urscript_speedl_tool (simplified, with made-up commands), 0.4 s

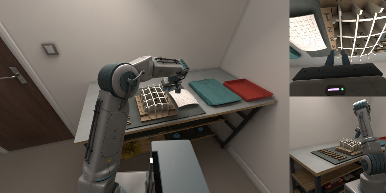R 151 441 619, -11 88 45, -97 0 -24, 22. Base. Head -93 39. Camera 592, 0 63 77, 100 0 0

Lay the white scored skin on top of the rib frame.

speedl(in_tool([-0.015, -0.003, -0.038, -0.02, -0.02, 0.03]), a=5)
rq_move(204)
set_base([0.000, 0.000, 0.000])
set_head([0.00, 0.00])
